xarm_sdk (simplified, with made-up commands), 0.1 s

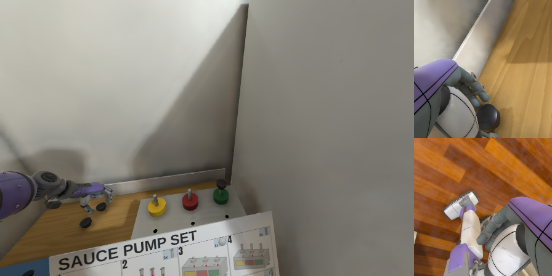R -29 -214 472, 75 43 -51, -60 12 -79, 30, tips 15 25 124, 21 69 125, 4 69 126, -12 70 122. L 487 546 805, 0 0 -100, -93 38 0, 47, tips 15 -16 124, 24 -78 125, 6 -77 125, -10 -40 66. Base. Camera 180 18 1331, 88 17 -45, 20 -98 0
right.set_servo_cartesian([-28.7, -214.1, 471.6, -122.7, 20.6, -72.4])
right.set_gripper_position(261)
right.move_thumb(14.8, 24.8, 124.3)
right.move_index(21.0, 69.2, 125.1)
right.move_middle(4.0, 69.4, 125.8)
right.move_ring(-12.5, 70.0, 121.7)
left.set_servo_cartesian([486.6, 545.8, 805.3, -180.0, 0.0, -112.1])
left.set_gripper_position(415)
left.move_thumb(14.6, -15.6, 124.1)
left.move_index(23.6, -77.6, 125.3)
left.move_middle(5.8, -77.4, 125.2)
left.move_ring(-9.8, -40.0, 65.6)
base.move(0.0, 0.0, 0.0)

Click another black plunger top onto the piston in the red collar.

right.set_servo_cartesian([-28.6, -214.2, 471.4, -122.6, 20.6, -72.4])
right.set_gripper_position(262)
right.move_thumb(14.6, 24.5, 124.3)
right.move_index(21.0, 69.1, 124.8)
right.move_ring(-12.5, 70.3, 121.8)
left.set_servo_cartesian([486.5, 545.7, 805.4, -180.0, 0.0, -112.1])
left.set_gripper_position(336)
left.move_thumb(14.5, -20.1, 124.1)
left.move_index(23.6, -73.1, 125.3)
left.move_middle(5.8, -72.9, 125.2)
left.move_ring(-9.8, -40.7, 64.9)
